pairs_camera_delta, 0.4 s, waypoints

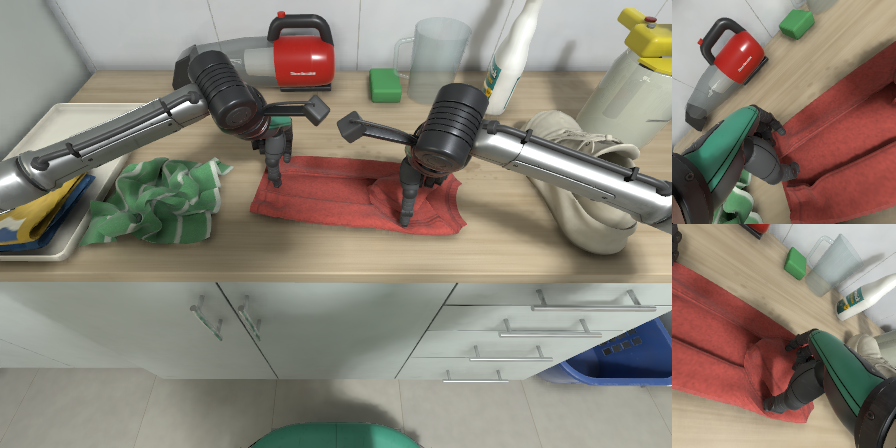R 119 -46 528, -1 65 76, 23 -74 63, 59, tips 15 -3 124, 15 98 125, 6 44 74, -10 40 66, -21 39 60. L -95 -100 571, 0 64 77, -15 76 -64, 33, tips 15 -14 124, 15 -79 125, 6 -44 74, -10 -40 66, -22 -39 59. Base. Head 0 46. Camera 1293, 0 -60 -80

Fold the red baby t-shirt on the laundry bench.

R: position x=+0 y=-5 z=-6 rotation rx=-0.2 ry=+0.0 rz=+0.0 grip=-1 thumb thumb_x=+0 thumb_y=+0 thumb_z=+0 index index_x=+0 index_y=-2 index_z=+1 middle middle_x=+0 middle_y=+0 middle_z=+1 ring ring_x=+0 ring_y=+0 ring_z=+1 little little_x=+0 little_y=+0 little_z=+0 | L: position x=+0 y=-5 z=-6 rotation rx=-0.2 ry=+0.0 rz=+0.0 grip=-1 thumb thumb_x=+0 thumb_y=+0 thumb_z=+0 index index_x=+1 index_y=+0 index_z=+0 ring ring_x=+0 ring_y=+1 ring_z=+0 little little_x=+0 little_y=+0 little_z=+0 | base forward=+0 left=+0 turn_left=+0.0
